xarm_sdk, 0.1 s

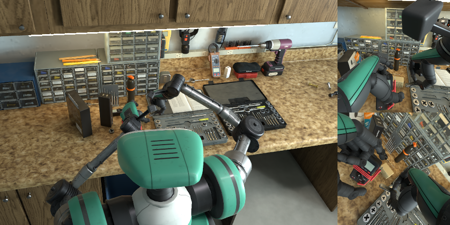R 536 -200 144, -9 0 -100, 98 18 -9, 0, tips 18 36 106, 19 55 108, 6 45 64, -10 42 57, -22 41 52. L 522 -123 177, 39 -62 -68, -92 -26 -29, 47, tips 15 -4 123, 15 -90 124, 6 -44 74, -10 -40 66, -22 -39 60. Base. Camera -417 242 1070, 67 -35 -66, -40 -91 8
right.set_servo_cartesian([535.5, -199.9, 143.5, -174.9, -0.8, 100.1])
right.set_gripper_position(0)
right.move_thumb(17.9, 36.1, 105.8)
right.move_index(18.7, 54.8, 108.0)
right.move_middle(6.3, 44.9, 64.4)
right.move_ring(-10.5, 42.3, 57.2)
right.move_little(-21.8, 41.3, 51.9)
left.set_servo_cartesian([521.8, -123.1, 177.1, -156.6, -42.2, -90.5])
left.set_gripper_position(418)
left.move_thumb(15.3, -4.3, 123.3)
left.move_index(15.0, -89.5, 124.1)
left.move_middle(6.2, -43.7, 74.1)
left.move_ring(-10.0, -40.1, 65.9)
left.move_little(-21.7, -38.9, 59.6)
base.move(0.0, 0.0, 0.0)

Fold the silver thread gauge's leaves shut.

right.set_servo_cartesian([552.9, -241.4, 111.2, -175.8, -1.6, 88.0])
right.move_thumb(18.4, 39.6, 104.0)
right.move_index(19.4, 51.2, 106.1)
right.move_middle(6.3, 45.0, 64.5)
right.move_ring(-10.6, 42.6, 56.9)
right.move_little(-21.2, 40.5, 52.5)
left.set_servo_cartesian([510.1, -79.4, 179.6, -165.1, -42.3, -100.0])
left.set_gripper_position(416)
left.move_thumb(15.4, -4.3, 123.3)
left.move_index(15.0, -88.9, 123.6)
left.move_middle(6.2, -43.6, 74.6)
left.move_ring(-10.0, -40.1, 65.4)
left.move_little(-21.5, -38.9, 59.7)
